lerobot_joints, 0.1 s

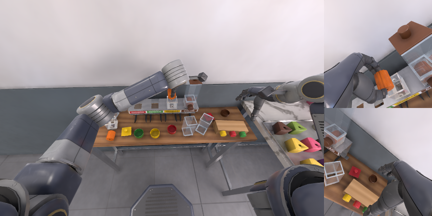R joints 86 70 -57 112 71 -92 13, 420 -389 1044, 0 0 -100, 100 0 0, 96, tips 15 -12 123, 21 106 124, 4 106 125, -13 107 122, -28 104 102. L joints -2 78 -65 84 28 -98 66, 549 -74 1043, 16 0 -99, -99 1 -16, 41, tips 15 -18 124, 23 -74 125, 6 -74 125, -10 -43 56, -22 -42 51. Torso joints 561. Base. Camera 111 -6 1419, 65 -3 -76, -4 -100 0
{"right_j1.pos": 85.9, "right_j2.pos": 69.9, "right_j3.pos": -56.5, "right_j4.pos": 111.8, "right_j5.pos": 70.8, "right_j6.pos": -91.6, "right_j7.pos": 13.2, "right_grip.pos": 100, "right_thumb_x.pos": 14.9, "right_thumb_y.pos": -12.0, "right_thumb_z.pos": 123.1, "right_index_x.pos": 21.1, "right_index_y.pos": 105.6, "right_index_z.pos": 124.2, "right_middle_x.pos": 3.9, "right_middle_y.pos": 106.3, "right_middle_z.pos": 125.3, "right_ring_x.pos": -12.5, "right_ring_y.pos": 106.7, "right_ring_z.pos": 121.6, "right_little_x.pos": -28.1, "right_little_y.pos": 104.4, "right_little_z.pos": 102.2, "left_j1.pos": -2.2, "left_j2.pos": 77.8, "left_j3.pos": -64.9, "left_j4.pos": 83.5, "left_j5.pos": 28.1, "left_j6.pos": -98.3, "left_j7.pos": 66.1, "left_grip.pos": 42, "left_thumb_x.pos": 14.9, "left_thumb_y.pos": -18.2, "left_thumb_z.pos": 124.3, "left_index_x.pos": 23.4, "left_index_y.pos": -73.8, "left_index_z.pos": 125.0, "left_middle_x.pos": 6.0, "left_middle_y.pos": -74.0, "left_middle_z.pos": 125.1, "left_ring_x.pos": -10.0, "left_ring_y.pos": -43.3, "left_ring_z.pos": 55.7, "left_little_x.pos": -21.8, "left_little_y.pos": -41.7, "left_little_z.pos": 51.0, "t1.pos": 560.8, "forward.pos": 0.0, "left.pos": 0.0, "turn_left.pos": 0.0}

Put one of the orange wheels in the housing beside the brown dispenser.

{"right_j1.pos": 85.8, "right_j2.pos": 69.9, "right_j3.pos": -56.5, "right_j4.pos": 111.9, "right_j5.pos": 70.8, "right_j6.pos": -91.6, "right_j7.pos": 13.3, "right_grip.pos": 100, "right_thumb_x.pos": 14.9, "right_thumb_y.pos": -12.0, "right_thumb_z.pos": 123.1, "right_index_x.pos": 21.1, "right_index_y.pos": 105.6, "right_index_z.pos": 124.3, "right_middle_x.pos": 3.9, "right_middle_y.pos": 106.3, "right_middle_z.pos": 125.3, "right_ring_x.pos": -12.6, "right_ring_y.pos": 106.7, "right_ring_z.pos": 121.6, "right_little_x.pos": -28.2, "right_little_y.pos": 104.3, "right_little_z.pos": 102.2, "left_j1.pos": -3.0, "left_j2.pos": 76.5, "left_j3.pos": -66.0, "left_j4.pos": 82.5, "left_j5.pos": 26.4, "left_j6.pos": -96.6, "left_j7.pos": 67.0, "left_grip.pos": 27, "left_thumb_x.pos": 16.2, "left_thumb_y.pos": -37.5, "left_thumb_z.pos": 120.2, "left_index_x.pos": 22.5, "left_index_y.pos": -63.5, "left_index_z.pos": 123.1, "left_middle_x.pos": 5.6, "left_middle_y.pos": -63.6, "left_middle_z.pos": 122.3, "left_ring_x.pos": -10.1, "left_ring_y.pos": -43.6, "left_ring_z.pos": 55.5, "left_little_x.pos": -21.1, "left_little_y.pos": -40.8, "left_little_z.pos": 51.6, "t1.pos": 560.9, "forward.pos": -0.2, "left.pos": -0.2, "turn_left.pos": 0.0}
